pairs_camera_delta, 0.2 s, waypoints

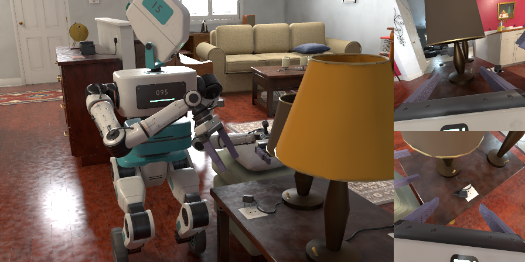R 115 109 1477, 51 86 4, -40 28 -88, 128. L 348 111 1629, 21 34 -92, -98 9 -19, 128. Camera 697, -3 -96 -30

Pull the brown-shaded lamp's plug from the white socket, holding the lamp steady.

R: position x=-2 y=-2 z=+1 rotation rx=+0.1 ry=-0.1 rz=+0.2 | L: position x=-1 y=-1 z=+4 rotation rx=-0.1 ry=+0.0 rz=+0.0
